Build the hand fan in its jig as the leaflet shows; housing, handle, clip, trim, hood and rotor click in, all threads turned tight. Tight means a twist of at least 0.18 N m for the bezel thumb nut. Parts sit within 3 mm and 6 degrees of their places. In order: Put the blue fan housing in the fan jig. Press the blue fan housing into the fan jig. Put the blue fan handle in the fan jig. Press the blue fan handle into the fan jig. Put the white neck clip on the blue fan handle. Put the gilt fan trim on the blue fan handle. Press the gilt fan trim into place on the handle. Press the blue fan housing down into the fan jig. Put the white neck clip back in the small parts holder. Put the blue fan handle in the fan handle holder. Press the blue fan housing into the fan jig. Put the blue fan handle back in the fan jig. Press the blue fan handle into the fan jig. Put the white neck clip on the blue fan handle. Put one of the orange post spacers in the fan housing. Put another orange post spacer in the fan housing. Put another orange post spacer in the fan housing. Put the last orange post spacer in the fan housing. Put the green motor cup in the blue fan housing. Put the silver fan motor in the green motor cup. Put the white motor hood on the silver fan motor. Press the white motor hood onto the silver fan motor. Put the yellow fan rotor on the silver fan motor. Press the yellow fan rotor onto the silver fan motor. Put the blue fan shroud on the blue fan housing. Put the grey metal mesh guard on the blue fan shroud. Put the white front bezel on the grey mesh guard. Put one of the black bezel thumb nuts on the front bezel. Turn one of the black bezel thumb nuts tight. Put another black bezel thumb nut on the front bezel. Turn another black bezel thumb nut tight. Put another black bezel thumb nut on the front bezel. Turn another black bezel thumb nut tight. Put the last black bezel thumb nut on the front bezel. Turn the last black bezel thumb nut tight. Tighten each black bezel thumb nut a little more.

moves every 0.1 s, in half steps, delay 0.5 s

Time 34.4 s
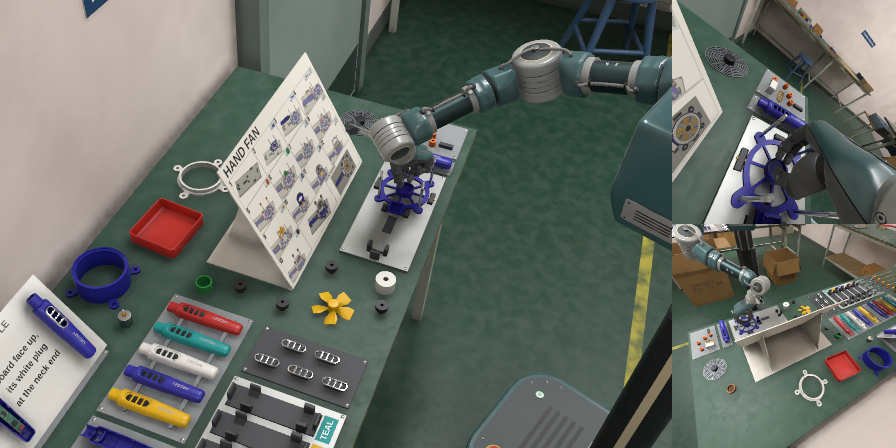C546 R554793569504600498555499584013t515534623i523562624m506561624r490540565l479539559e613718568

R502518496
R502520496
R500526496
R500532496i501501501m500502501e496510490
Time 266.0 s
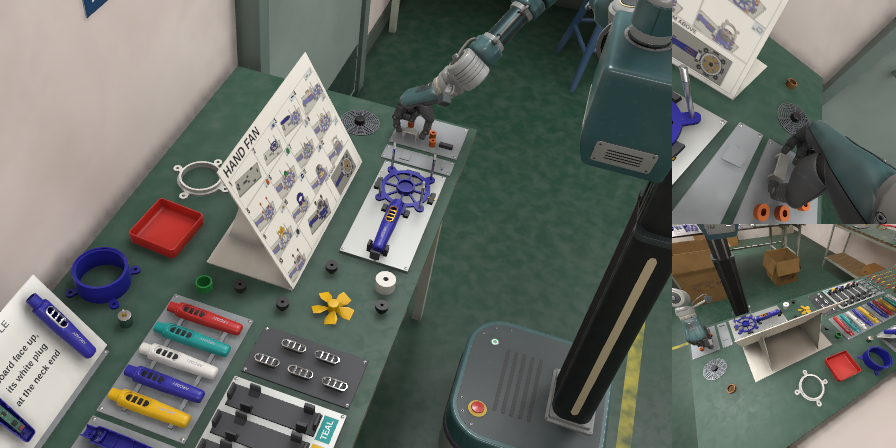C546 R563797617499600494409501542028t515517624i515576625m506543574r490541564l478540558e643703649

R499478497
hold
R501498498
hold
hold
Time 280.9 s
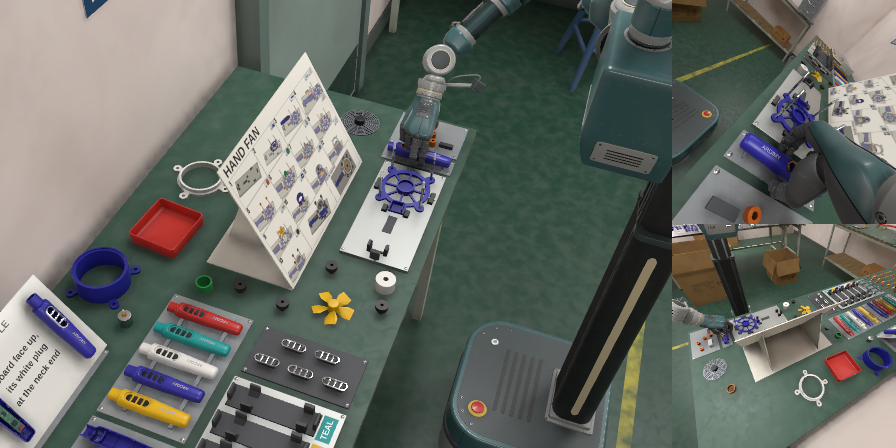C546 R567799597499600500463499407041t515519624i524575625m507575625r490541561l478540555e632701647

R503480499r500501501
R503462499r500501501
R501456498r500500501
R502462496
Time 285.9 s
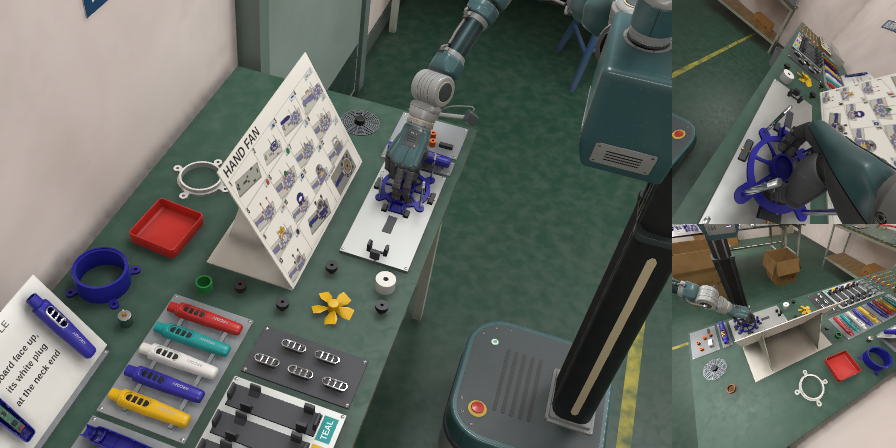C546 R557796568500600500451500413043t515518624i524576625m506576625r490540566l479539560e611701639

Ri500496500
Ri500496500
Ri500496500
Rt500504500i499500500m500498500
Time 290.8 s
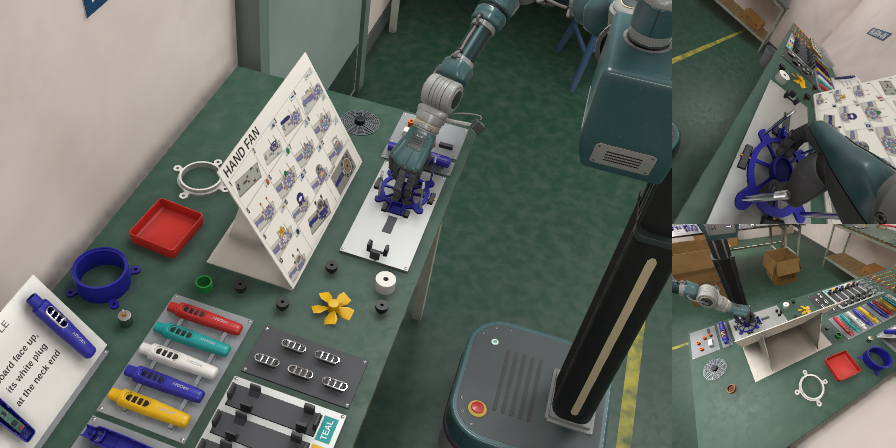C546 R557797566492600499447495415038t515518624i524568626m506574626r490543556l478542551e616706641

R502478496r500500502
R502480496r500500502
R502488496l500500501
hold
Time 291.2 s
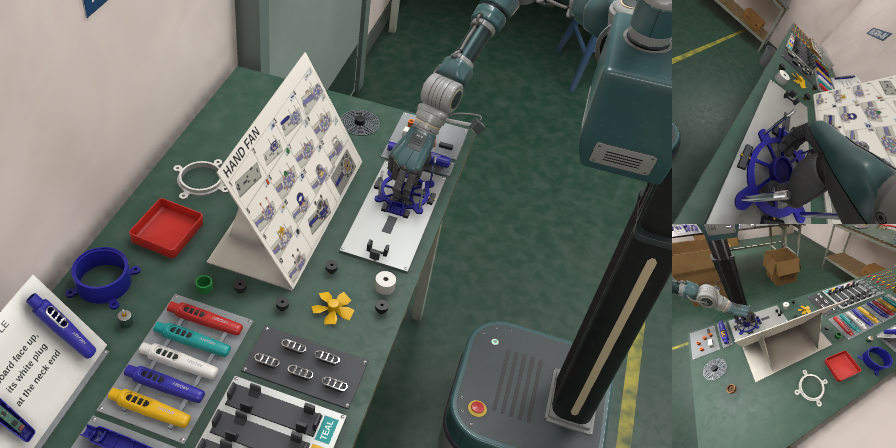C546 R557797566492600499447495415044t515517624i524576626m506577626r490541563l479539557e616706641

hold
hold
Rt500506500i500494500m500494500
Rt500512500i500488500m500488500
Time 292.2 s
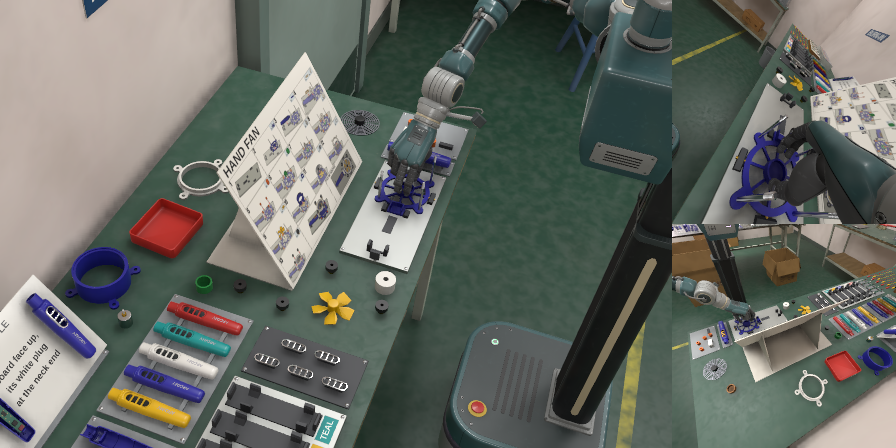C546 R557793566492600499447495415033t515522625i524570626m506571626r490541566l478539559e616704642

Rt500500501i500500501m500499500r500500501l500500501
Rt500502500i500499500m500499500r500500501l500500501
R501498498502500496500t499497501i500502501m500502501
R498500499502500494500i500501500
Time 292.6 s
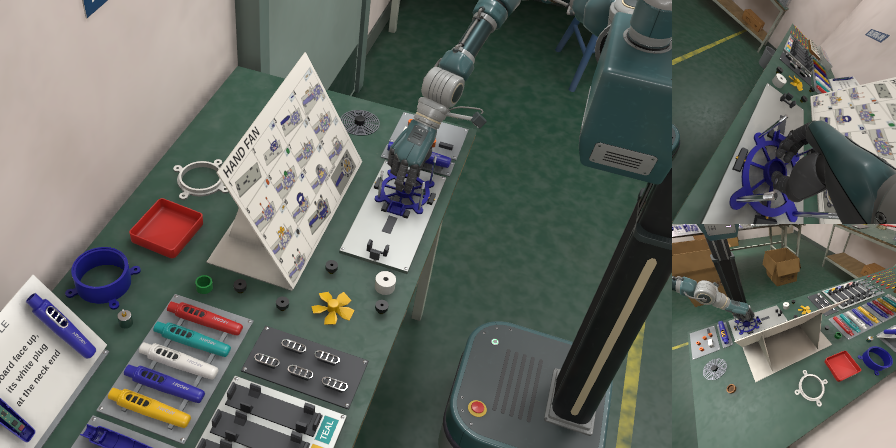C546 R557793566492600499447495415018t515531623i523563625m506564625r490541565l479539559e616704642

R496500500504500491500
R496502500504500491500m500501500
R496500500506500492500
R496502498506500492500
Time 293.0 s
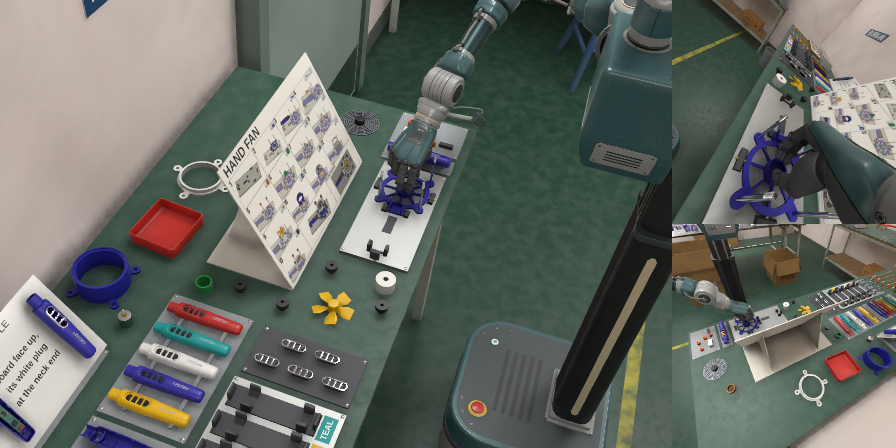C546 R557793566492600499447495415014t515533624i524562626m506561625r490540566l479539559e616704642

R496504498503500493500
R498512499502500496500
R500518500501500498500
R503520499
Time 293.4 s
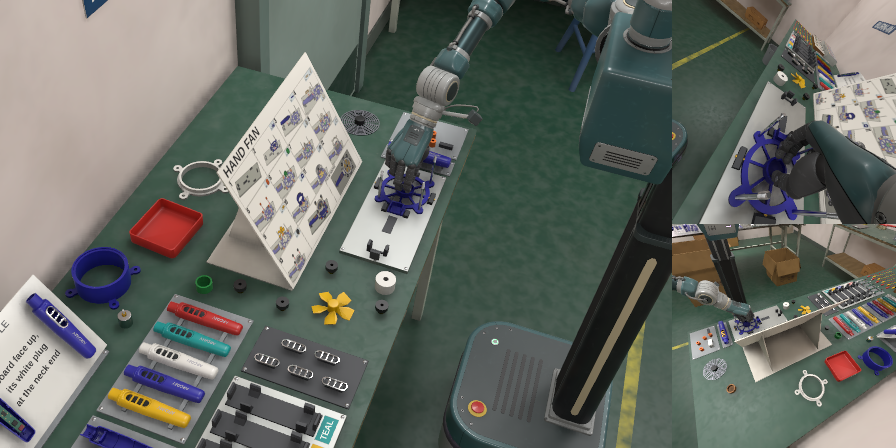C546 R556793567497600501447499415016t515531624i524563626m506562625r490540566l479539560e613701640

R504524500
R506530502
R505530504i501504502
Ri501506502m500504502
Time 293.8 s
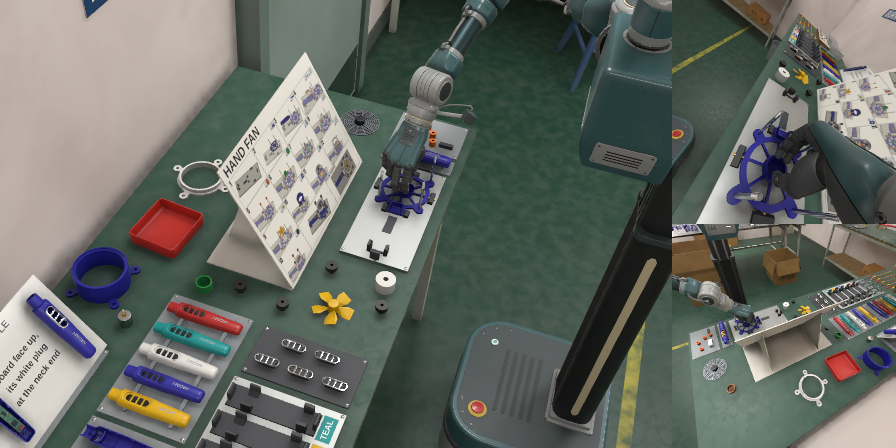C546 R555794567502600503447504415017t515531624i524563625m506563625r490540566l479539560e610701639

R508528508i501508503m500505503
Ri501509503m500506503
Ri501510504
Ri501510504m500507504
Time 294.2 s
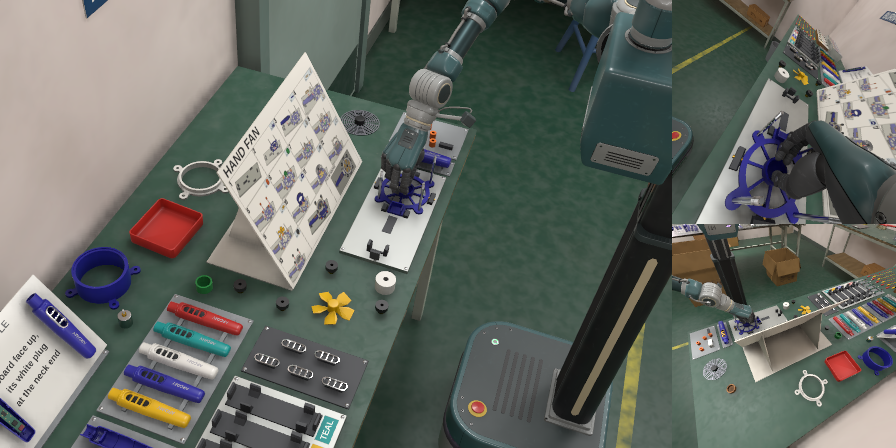C546 R554795566501600501447502415013t515531624i523559624m506560624r490540566l479539560e610702638

Ri502511504
R506524507i502512504m501508504
R507516505i502513504
R507510505i502513503m501508503
R506508502i502513503
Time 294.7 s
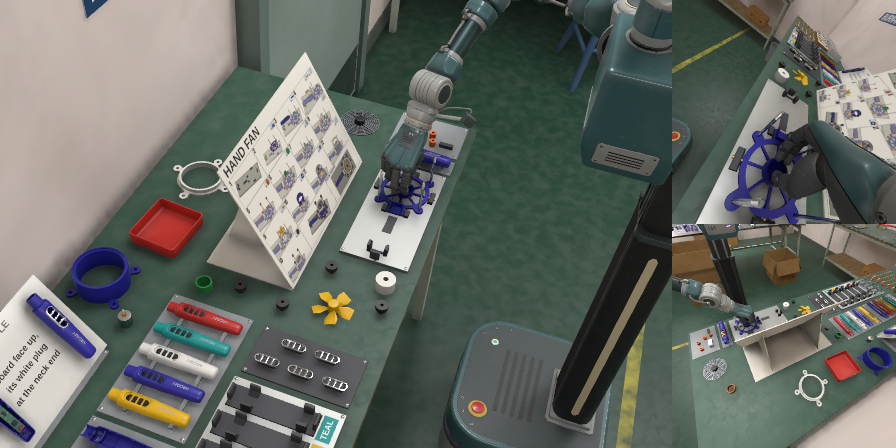C546 R554795566501600501447501415013t515531624i523558624m506560624r490540566l479539560e610702638

R504506500i502512502
Rm500504502
Rm500503502
Ri500500499m500502501
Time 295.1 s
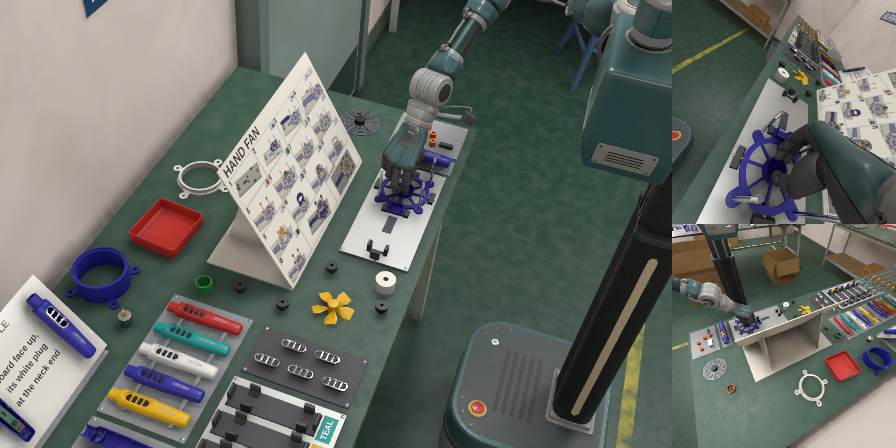C546 R555795567501600502447502415016t515531624i523561626m506563626r490540566l479539560e610702639

Ri499492498m500503502
R504504500t500495500i499496498m500509501
R503498499t500489500i499505499m499516501
R503496499t500486500i499511499m499522500
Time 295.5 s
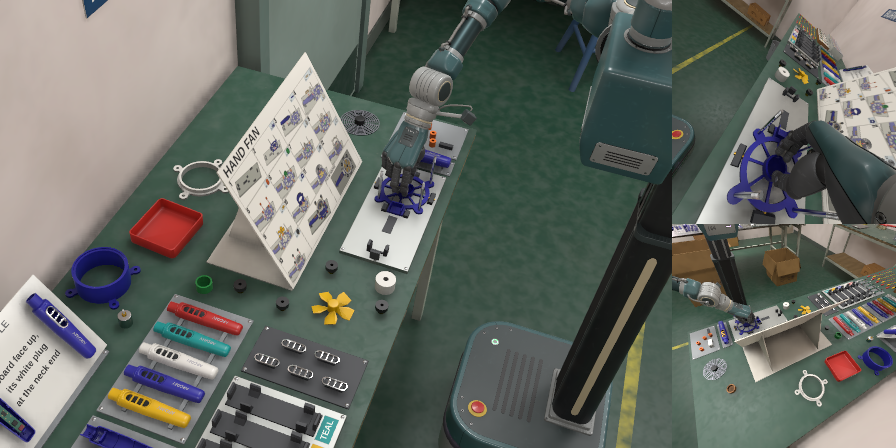C546 R555794567502600502447503415022t515531624i525571628m507565626r490540566l479539560e610701639

Ri500509500
R504500495500498500500m500501499
R509502495497496503500m501494499
R510506496494496504500m501493500
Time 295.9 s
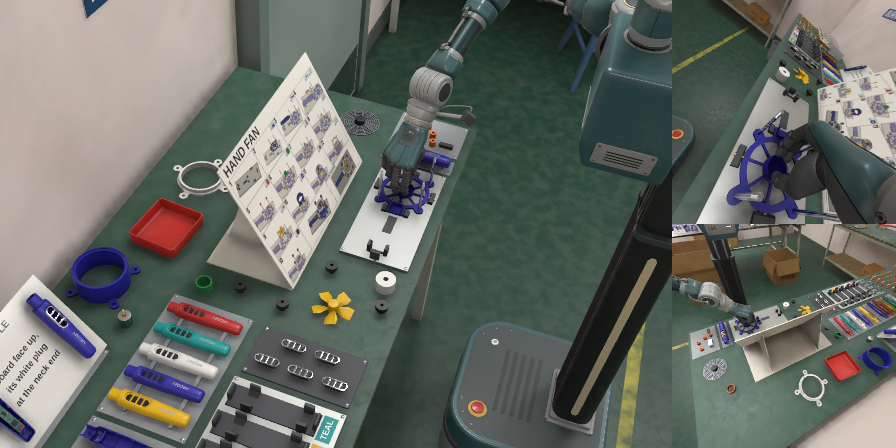C546 R555795567502600503447504415023t515529624i524567626m506566625r490540566l479539560e610701639

R509512495495496502500
R504516495
R502516494
R502510496499500502500
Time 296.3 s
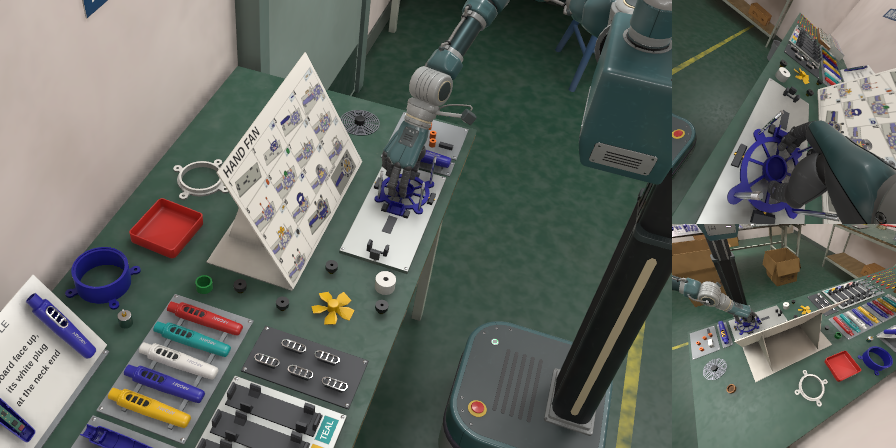C546 R555794567502600503448503415048t515517624i524577625m506583626r490540566l479539560e610701639

R503506499
hold
hold
Rt500503500i500497500m500498501
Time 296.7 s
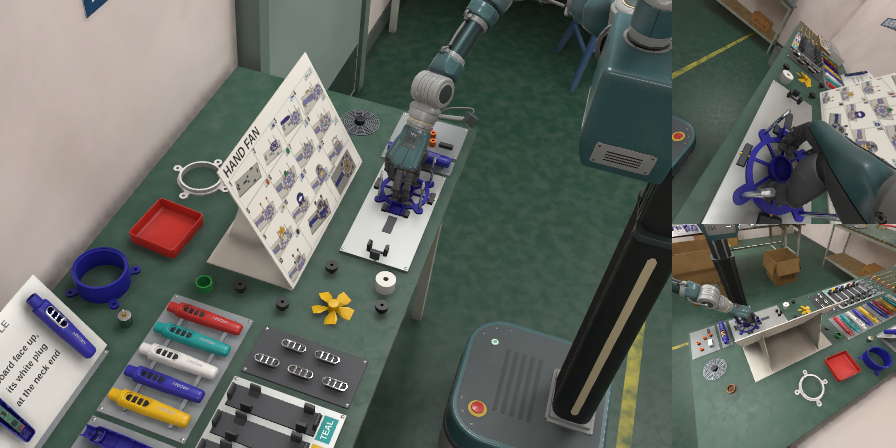C546 R557797567501600500450500414046t515516624i524577625m507577625r490540566l479539560e611703639

Rt500505500i500495500m500496501
Ri500495500
Rt500499500i500494500m500495500
Rt500499500i500495500m500495500
Ri500494500m500494500
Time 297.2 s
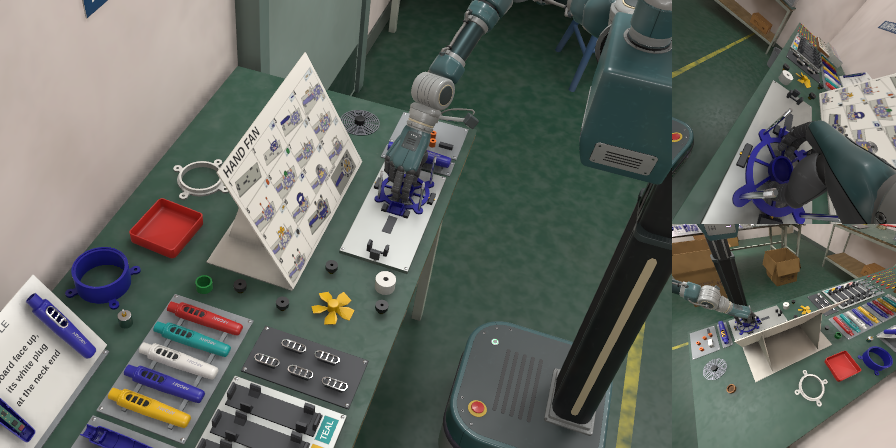C546 R556797566500600499450499414046t515516624i524577625m507576625r490540566l479539560e612704639

Ri500494500
Rt500501500i500494500m499494500
Ri500494500
Ri499499500m500494500
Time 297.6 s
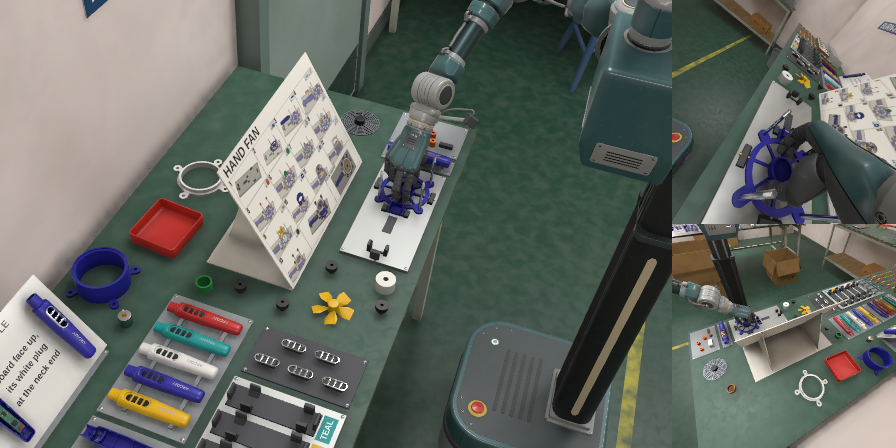C546 R556797566499600498450498414040t515517625i524570626m507575625r490540566l479539560e612704639

Rm500494500
hold
Rt500504499i500496499m500499499
Rt501509499i500494499m500497499r500500499l500500499
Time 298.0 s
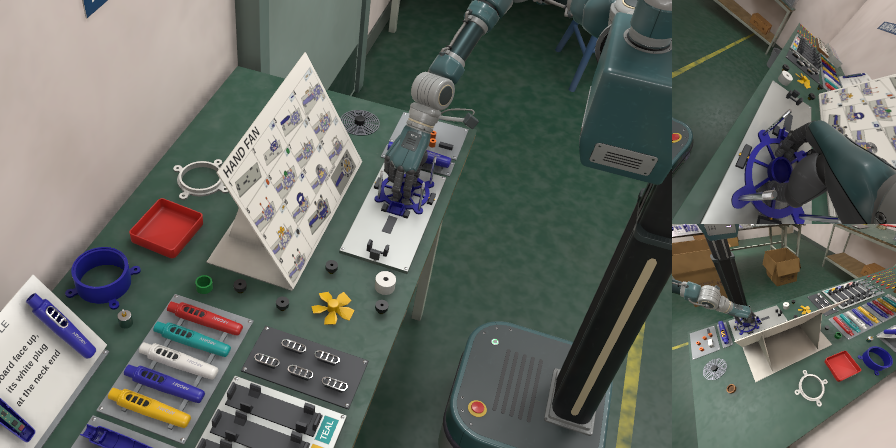C546 R556797566499600498450498414036t515517625i524564626m506571626r490540566l479539560e612704639

Rt501511498i499493498m500495498r500500497l500500497
R504500502l501500497
R504496502t500509499i499493498r500500497
R502494501m500494499r500500497l501501498
Ri499492498r500500497l500500498
hold
Rr500500497l500500498
hold
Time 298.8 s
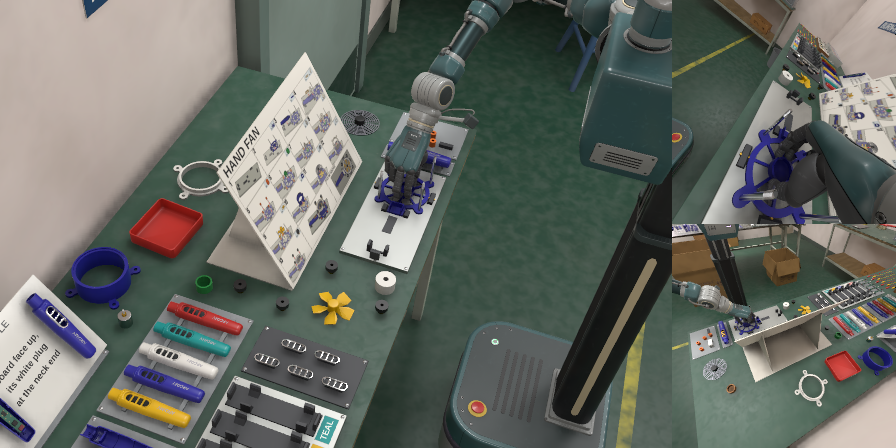C546 R556797566500600499450499414033t515520624i524564626m506570625r490540564l479539557e612704639

hold
Rt500504499i499496499m500496499
Rt500499500i500499500m500499500r500500501l500500501
Ri500501500m500501500
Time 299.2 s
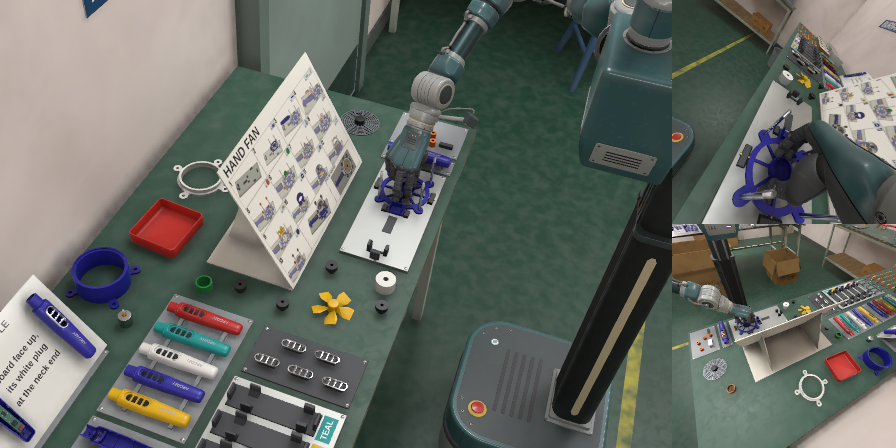C546 R556797566500600499450499414032t515520624i525564626m507570626r490540560l479540555e612703639

Rt500498500i500502500m500502500
Rt500498500m500502500
Rt500497500i500502499m500502499
Rt500496500i499509499m500505499r500500502l500500502
Rt500498500i499512498m500504499r500501503l500500503
Rt500501500i499508500m500501500r500500504
Ri500502500r499501503
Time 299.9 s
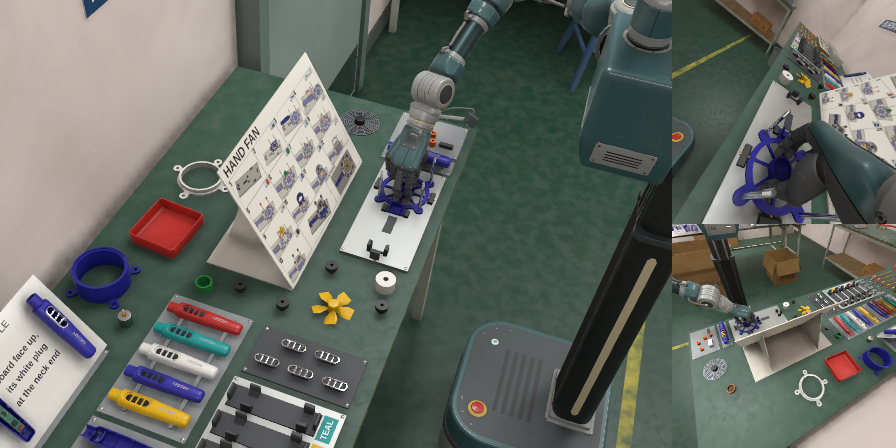C546 R557796567500600499450499414036t515519624i525567626m507573626r491540560l478540554e612703639

Rr500500502l500500502
Rr500500502
hold
Rl501499501
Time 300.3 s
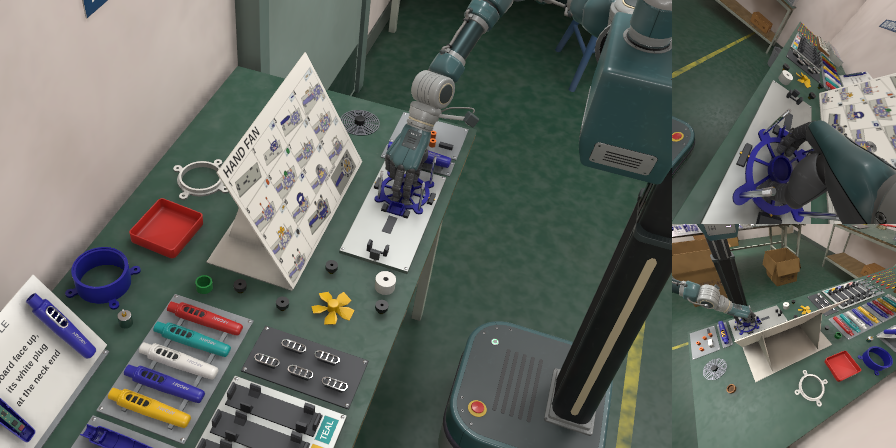C546 R557796567500600499450499414046t515515624i524575625m507577625r491540562l478540556e612703640

hold
R503488499m500501500
R504464502e506474507
R510444517500498500500e523464516
R518436540502494501500
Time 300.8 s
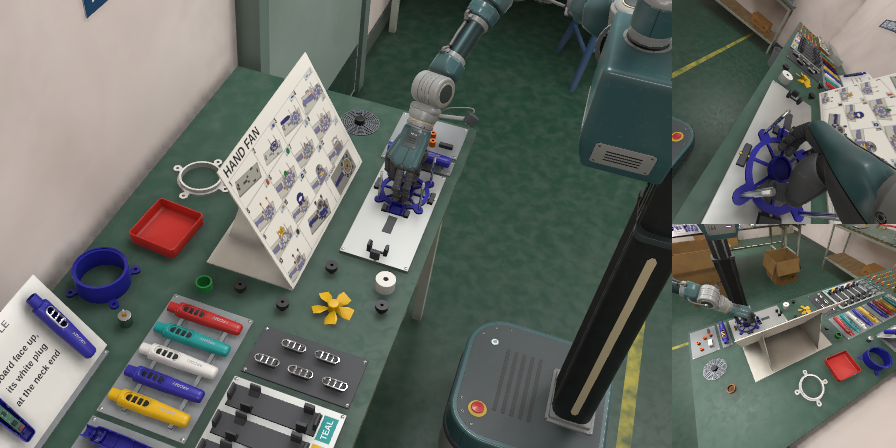C546 R557796567500600499450499414045t515517624i524577625m507576625r490540566l478540559e612703639

R526444563500492500500
R530458578501490498500
R532474585501490498500
R531486587500490500500
R527500574500490500500
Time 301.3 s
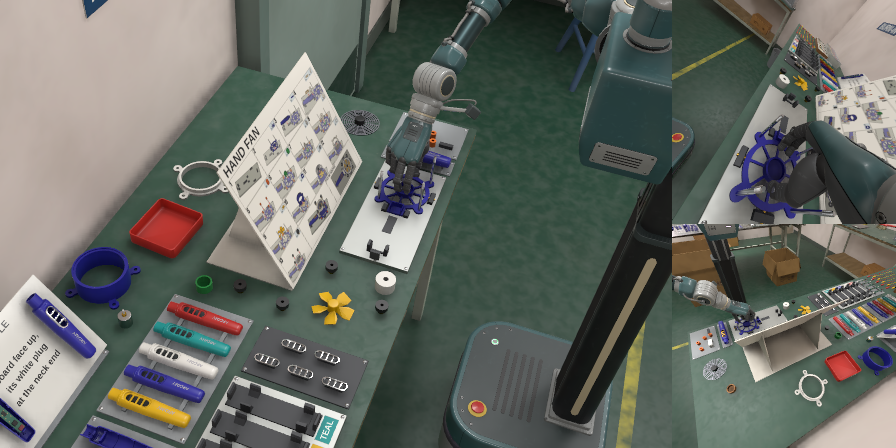C546 R557790568500600499450499413045t515517624i524577625m507577626r490540566l479539559e614699641

R520516552e533506505
R510524528503496499500e508502501
R504522510
R503516499
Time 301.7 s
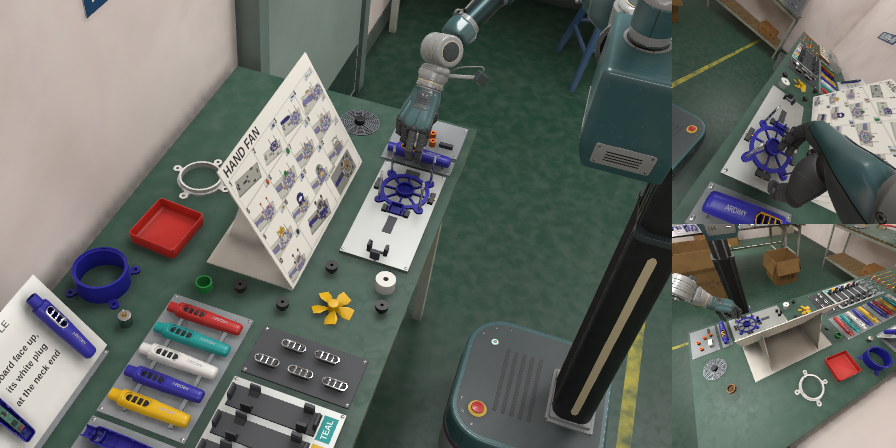C546 R563781584500600500456500410045t515517624i524577625m507577626r490540566l479539559e630695647

R502506496500500500500
hold
R501498498
hold
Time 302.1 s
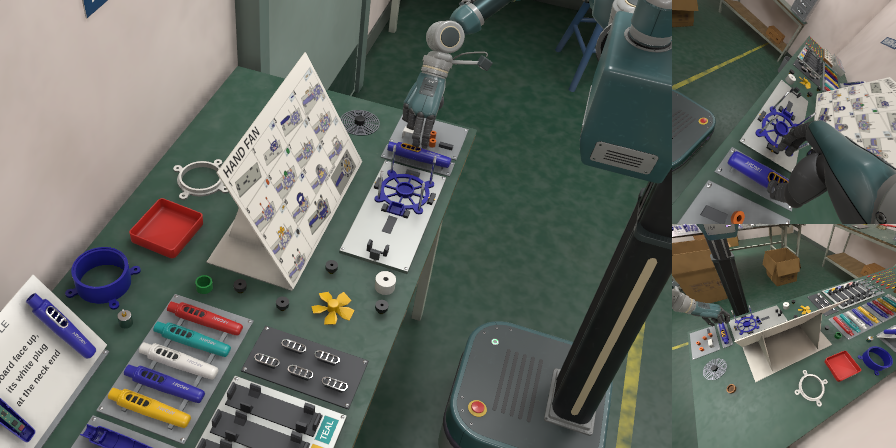C546 R567783596500600500460500408045t515517624i524577625m507577626r490540566l479539559e639696649

hold
R501524498500498500500
R499548497500496500500
R499554497
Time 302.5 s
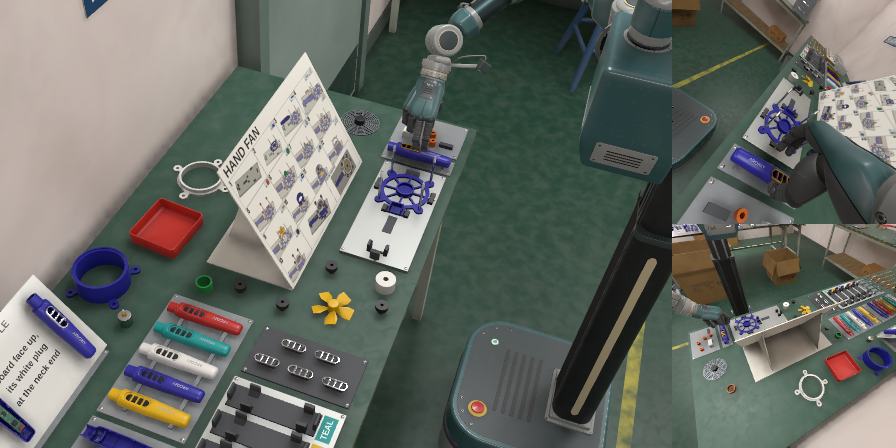C546 R567785596500600500460500408045t515517624i524577625m507577626r490540566l479539559e638697649

R501542498
R502528496
R502518496
R501510498
hold
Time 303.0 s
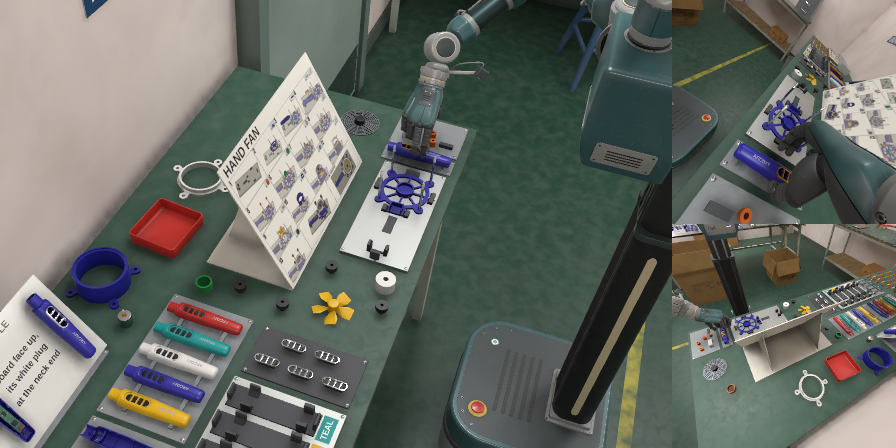C546 R567791596500600500462500408045t515517624i524577625m507577626r490540566l479539559e636700648

hold
hold
hold
Rt500505500i500495500m500495500
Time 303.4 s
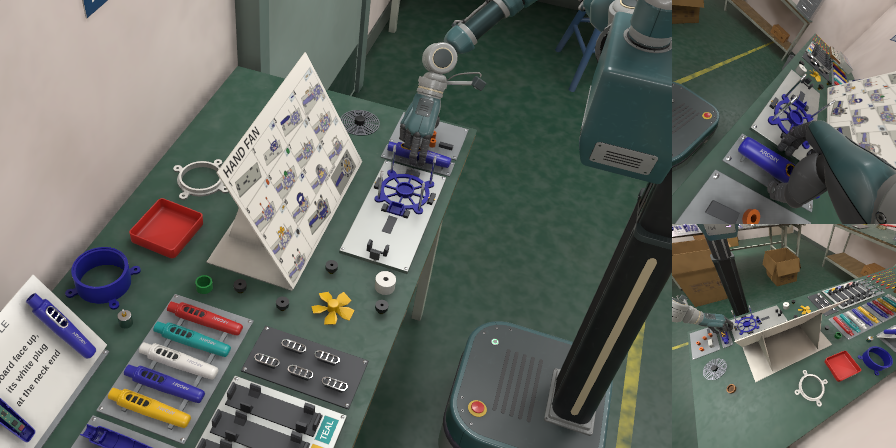C546 R567797596500600500462500408045t515517624i524577625m507577626r490540566l479539559e634703647

hold
Rt500505500i500495500m500494500
Rt500504500i500495500m500494500
Rt500504500i500495500m500494500
Rt500504500i500495500m500494500
Rt499501500i500495500m500497500
Rt499499500i500497500m500500499
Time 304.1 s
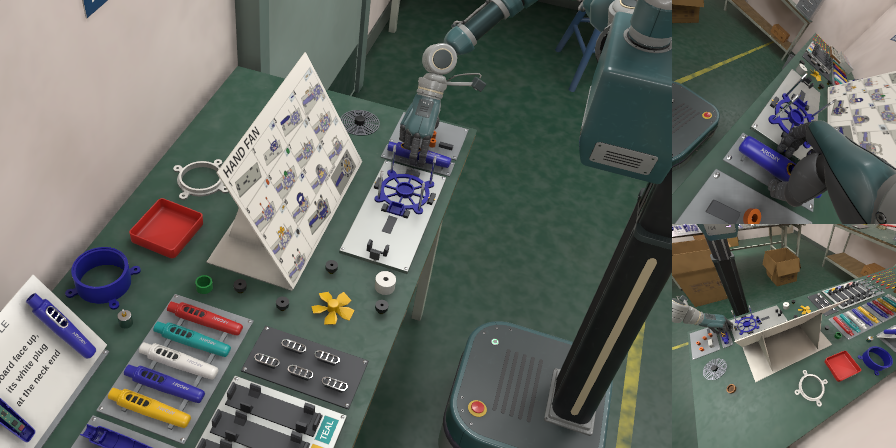C546 R567798596500600500462500408038t515520624i524573625m507573626r490540566l479539559e634704647

Rt501513497i499495499m499493498r500500499l500500499
Rt503527492i498490497m499488495r500500497l500500497
Rt504536486i497485494m499483493
Rt503534487r500500497l501500497
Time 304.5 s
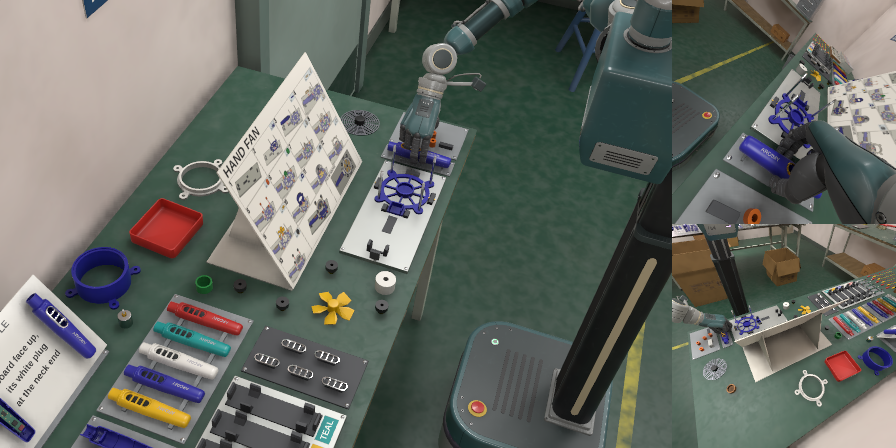C546 R567798596500600500462500408029t516524625i524568625m507567626r490540566l479539559e634704647

R502488496i498483494m499483492r500500497l501501498
R502472496l501501498
R501446498r500500497l500500498e512468507
R501422498
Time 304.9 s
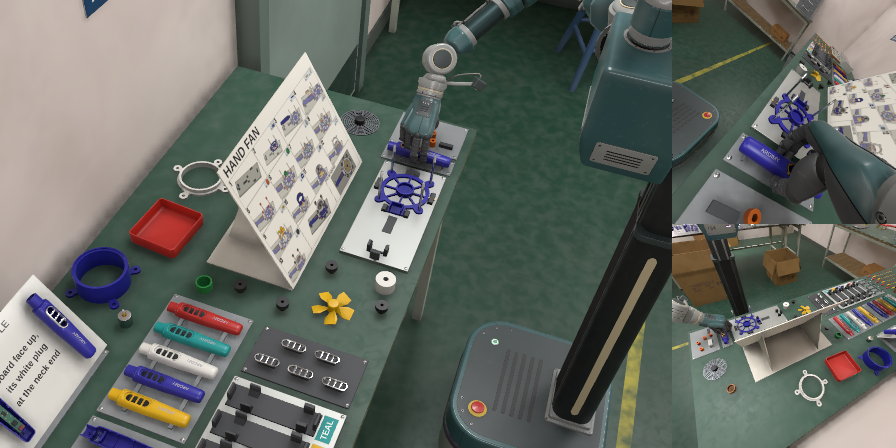C546 R567798596500600500462500408026t515525624i524566626m506566625r490540565l479539558e634704647

R498406490502506501500i498484495m500483493r500500497l500500498
R496402479500514500500
R489420465500522500500
R484454454501532498500r499501499l500501499
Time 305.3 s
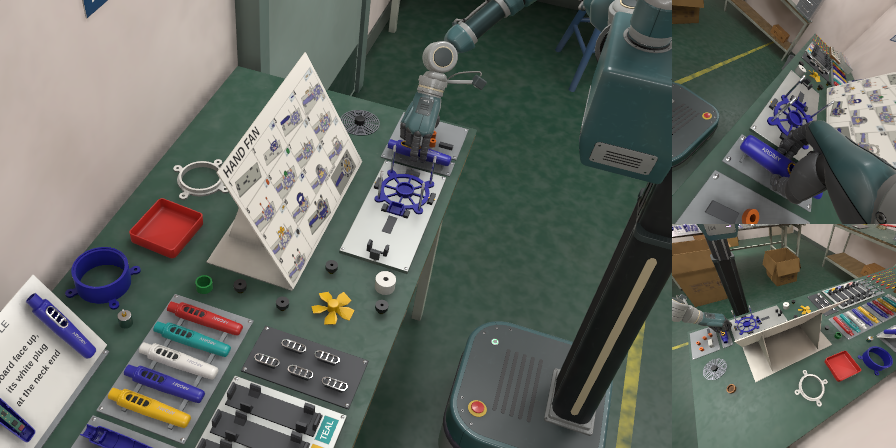C546 R567795596500600500462500408024t515526624i524565625m506566625r491540561l479540555e635703648

R481482447501538498500e471478497
R479494446500540500500
R479498446500538500500r500501499l500501499
R482500445500538500500
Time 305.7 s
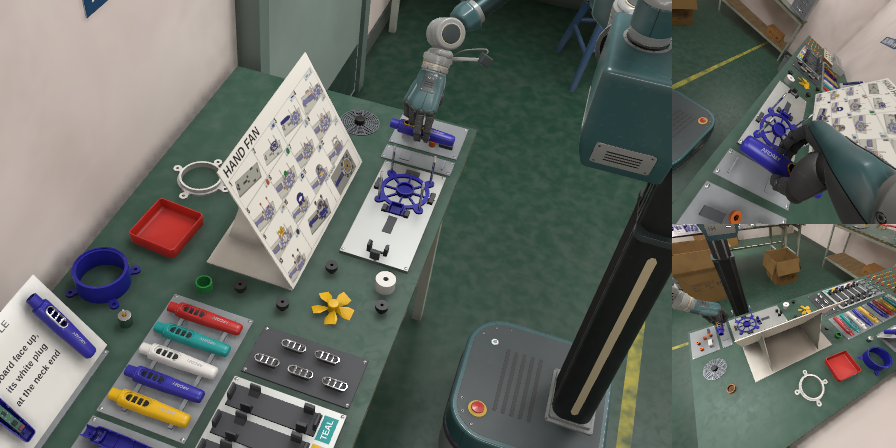C546 R567777595500600500458500409024t515526624i524565625m507566625r491540558l479540553e640694649

R483498443500540500500
R481498442500540500500r500502499
R480498444499540502500
R479498446499540502500
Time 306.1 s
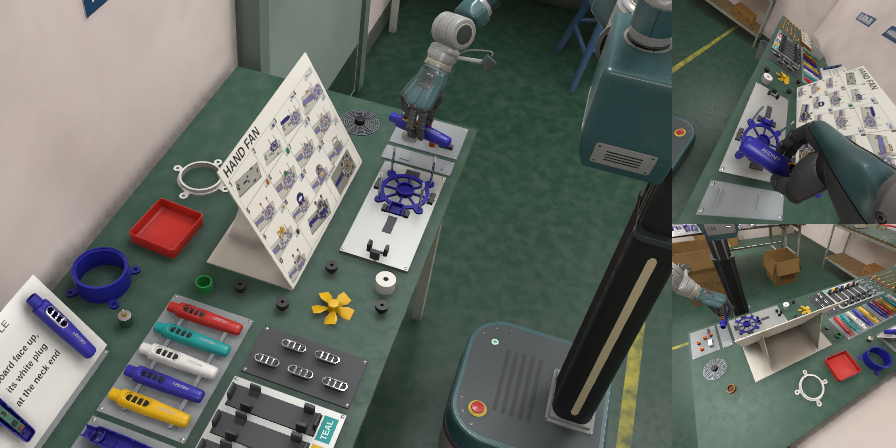C546 R562771585500600501437501422024t515526624i524565625m507566625r490541557l479541552e635689649

R479498446499540502500e445536475
R478498445500540500500
R480498444500538500500
R480498444500538500500
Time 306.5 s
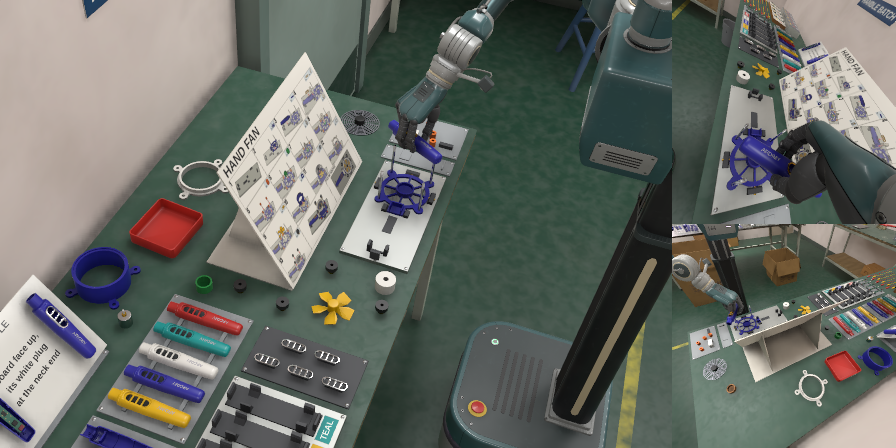C546 R558771574501600500419501442024t515526624i524565625m507566625r490542556l478542551e627693647

R482498445500540500500
R479498446500540500500
R481500447500538500500e434526440
R479498446502538501500
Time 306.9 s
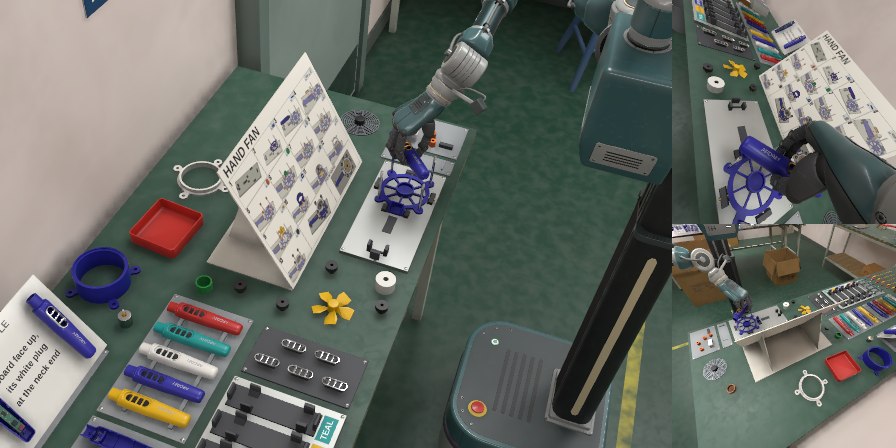C546 R554771563501600500406501467024t515526624i524565625m507566625r490543556l478542551e615700641

R482502445502538501500
R482504445500538500500
R482524449500536500500
R484556456500532500500e469544430
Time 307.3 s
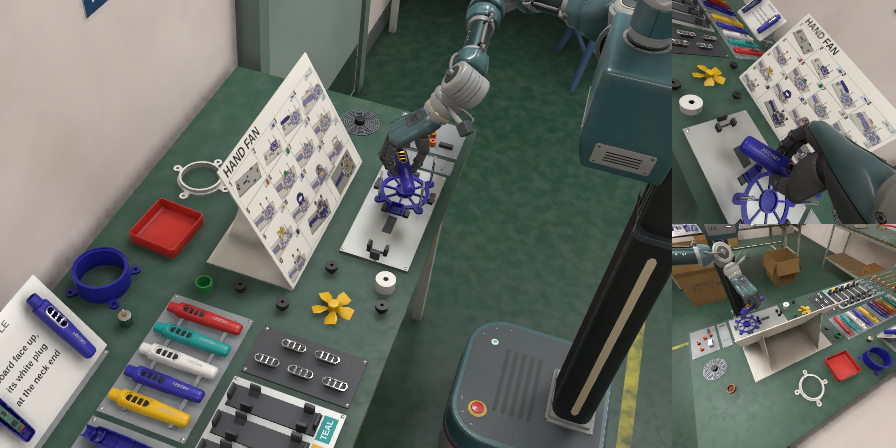C546 R549771552501600499400501494024t515526624i524565625m507566625r490543556l478542551e601708631

R490574468502522501500
R496570483502510501500
R500554494
R503536499500500500500t504533487
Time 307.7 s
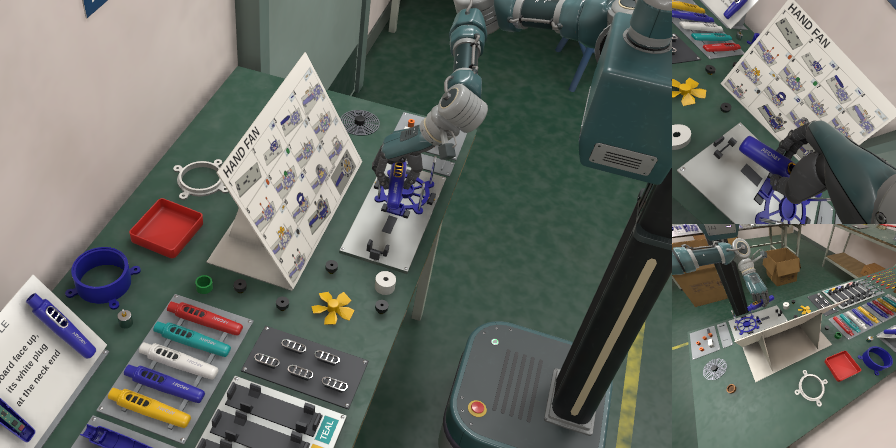C546 R545771541501600499402501522024t515526624i524565625m507566625r490543556l478542551e588714617

R501518498
R501506498
hold
hold
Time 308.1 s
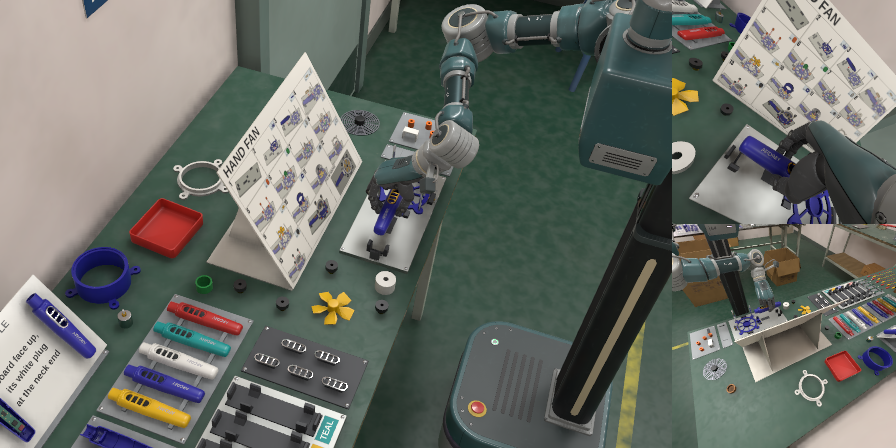C546 R542784535501600500407501538024t515526624i524565625m507566625r490543556l478542551e584723606

hold
hold
hold
hold
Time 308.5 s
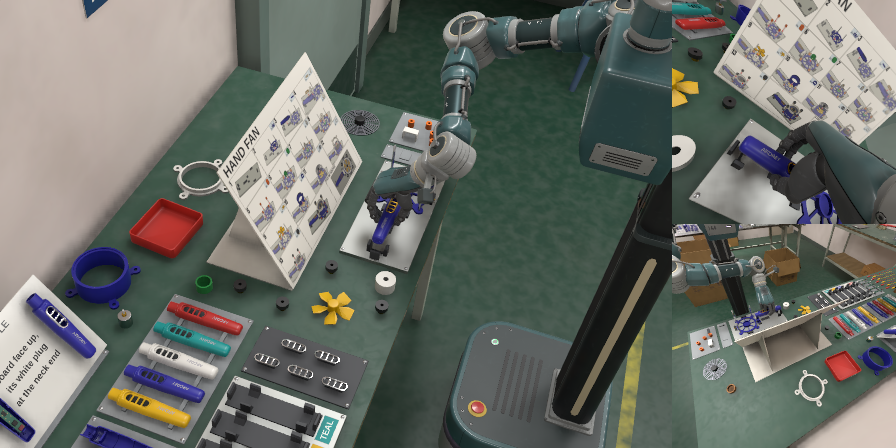C546 R542789535501600500407501538024t516526624i524565625m507566625r490543556l478542551e585726605

R500500500
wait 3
R501508498
R501514498501498503500
R502518496
R502518496e499502497
R501518498
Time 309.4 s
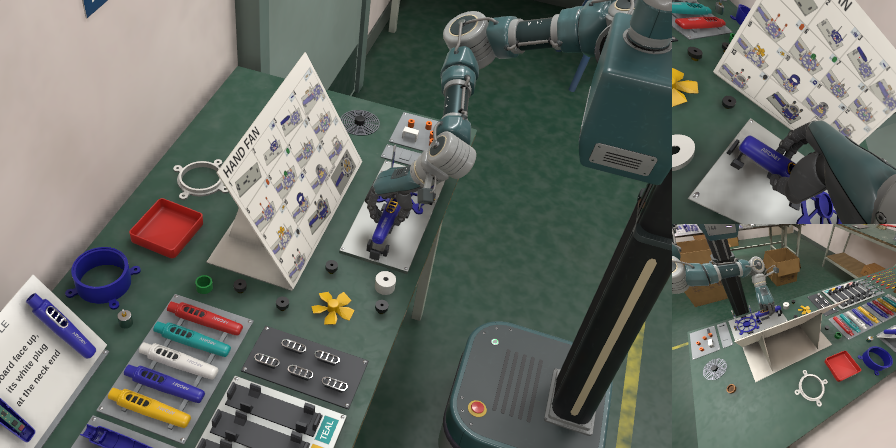C546 R542789535501600500407501538024t516526624i524565625m507566625r490543556l478542551e585726605

R501518498
R501516498
R501512498
R501506498
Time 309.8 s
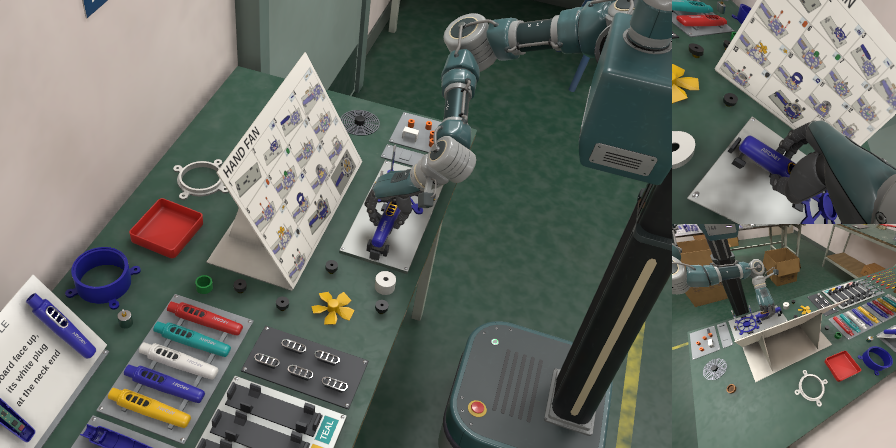C546 R542792535500600500407500537024t516526624i524565625m507566625r490543556l478542551e586727605

hold
hold
hold
hold
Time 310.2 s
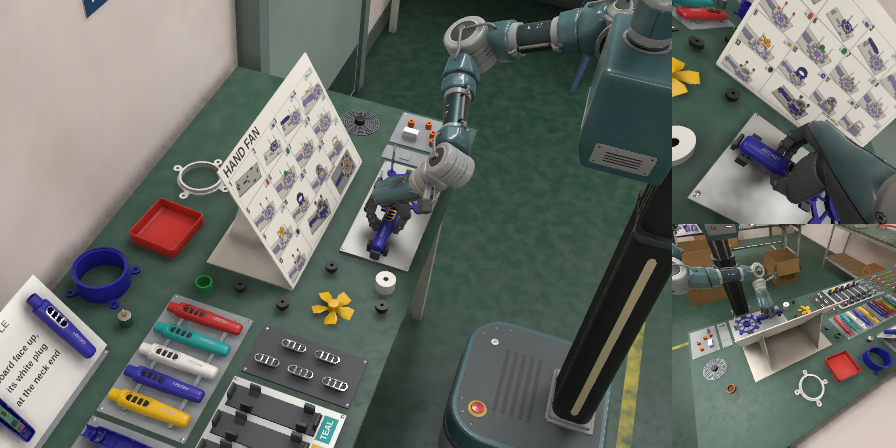C546 R542796535500600500407500537024t516526624i524565625m507566625r490543556l478542551e586728604

Rt502518495i498491498m499491497
Rt500499500i500499500m500499500
Ri500501500m500501500
Rt500499500i500502500m500502500
Rt500499500i500502500m500502500
Rt500498500i500503500m500502500
